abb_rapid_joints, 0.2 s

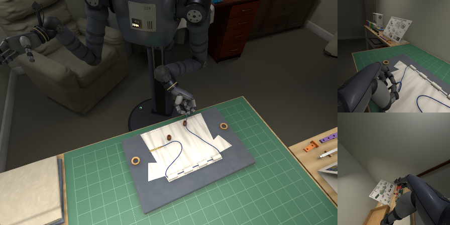R joints 8 16 20 142 11 -68 85, 511 -337 402, 89 41 -19, 43 -89 12, 96, tips 15 -12 123, 21 106 124, 4 106 125, -13 107 122, -28 104 102. L joints -16 8 -27 130 -60 -103 132, 367 269 105, 68 22 -70, 30 -95 -1, 0, tips 17 -37 106, 19 -53 108, 7 -45 62, -10 -43 56, -22 -42 51. Torso joints 734. Base. Camera 906 328 817, -59 -16 -79, -26 97 0
T_ROB_R: MoveAbsJ [7.9,16.3,19.7,142.4,11.5,-68.2,85.3], vmax, fine, tool0;
T_ROB_R: g_MoveTo 96.0;
T_ROB_R: Set_thumb [14.9,-12.0,123.1];
T_ROB_R: Set_index [21.1,105.6,124.2];
T_ROB_R: Set_middle [3.9,106.3,125.3];
T_ROB_R: Set_ring [-12.5,106.7,121.6];
T_ROB_R: Set_little [-28.2,104.4,102.2];
T_ROB_L: MoveAbsJ [-16.4,7.8,-27.1,129.8,-59.9,-103.3,131.6], vmax, fine, tool0;
T_ROB_L: g_MoveTo 0.0;
T_ROB_L: Set_thumb [17.0,-36.7,106.4];
T_ROB_L: Set_index [19.5,-52.8,108.3];
T_ROB_L: Set_middle [6.9,-45.1,62.4];
T_ROB_L: Set_ring [-10.1,-43.2,55.8];
T_ROB_L: Set_little [-22.3,-42.2,51.1];
Set_torso [734.3];
Set_base [0.0,0.0,0.0];

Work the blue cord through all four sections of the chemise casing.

T_ROB_R: MoveAbsJ [7.7,16.2,19.6,142.4,11.3,-67.9,85.3], vmax, fine, tool0;
T_ROB_L: MoveAbsJ [-16.9,11.2,-25.3,130.8,-55.8,-102.9,128.2], vmax, fine, tool0;
T_ROB_L: g_MoveTo 0.1;
T_ROB_L: Set_thumb [18.2,-42.2,103.4];
T_ROB_L: Set_index [20.3,-46.9,104.5];
T_ROB_L: Set_ring [-10.7,-43.5,56.0];
T_ROB_L: Set_little [-22.0,-42.3,51.2];
Set_torso [735.8];
